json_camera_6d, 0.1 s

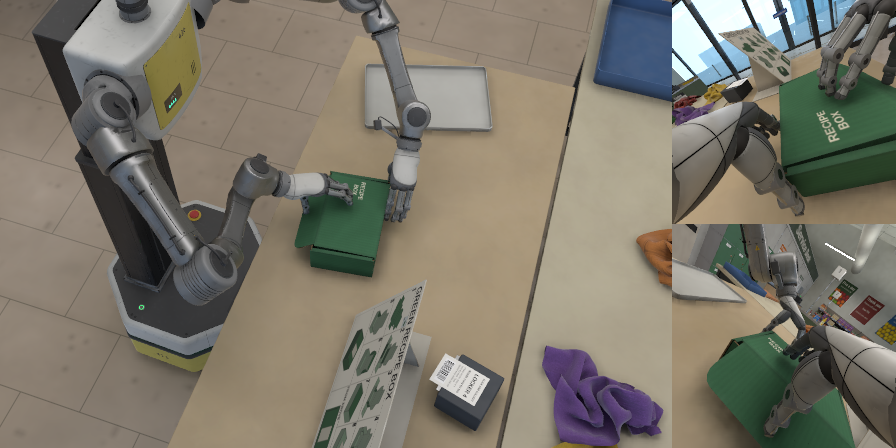R -26 -59 1985, 36 48 80, 93 -29 -24, 103, tips 9 -7 134, 25 110 135, 7 113 135, -12 113 131. L 140 -66 2029, -21 62 75, -2 -77 63, 104, tips 9 10 133, 25 -110 136, 7 -113 135, -11 -113 131. Base. Camera 1713, 1 -55 -83
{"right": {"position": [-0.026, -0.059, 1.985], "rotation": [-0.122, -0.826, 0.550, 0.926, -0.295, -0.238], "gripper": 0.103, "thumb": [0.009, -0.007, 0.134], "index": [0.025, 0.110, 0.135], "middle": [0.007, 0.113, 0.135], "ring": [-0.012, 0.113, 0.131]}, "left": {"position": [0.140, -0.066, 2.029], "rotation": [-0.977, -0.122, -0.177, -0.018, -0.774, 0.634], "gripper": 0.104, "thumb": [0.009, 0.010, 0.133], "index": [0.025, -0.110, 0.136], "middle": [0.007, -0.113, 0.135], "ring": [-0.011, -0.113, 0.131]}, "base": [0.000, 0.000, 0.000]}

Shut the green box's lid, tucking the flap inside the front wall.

{"right": {"position": [-0.044, -0.067, 1.981], "rotation": [-0.122, -0.828, 0.547, 0.933, -0.284, -0.222], "gripper": 0.097, "thumb": [0.010, -0.002, 0.136], "index": [0.025, 0.112, 0.135], "middle": [0.007, 0.112, 0.136], "ring": [-0.012, 0.113, 0.131]}, "left": {"position": [0.138, -0.065, 2.030], "rotation": [-0.977, -0.129, -0.171, -0.009, -0.774, 0.633], "gripper": 0.104, "thumb": [0.008, 0.010, 0.133], "index": [0.028, -0.114, 0.135], "middle": [0.007, -0.113, 0.135], "ring": [-0.011, -0.113, 0.131]}, "base": [0.000, 0.000, 0.000]}
